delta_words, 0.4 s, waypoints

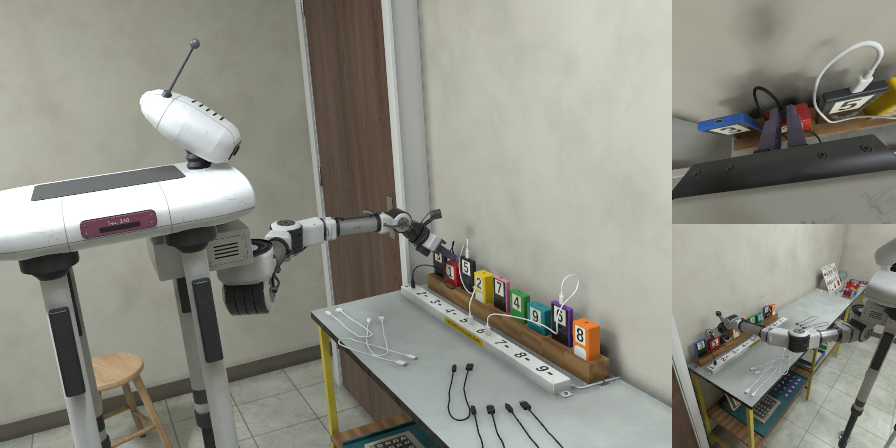R 296 679 2049, 71 65 27, 36 0 -93, 9. Base. Camera 822, -2 26 97, 100 10 0

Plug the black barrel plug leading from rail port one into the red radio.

R down 22 tipaway 0 close 9 B500500500
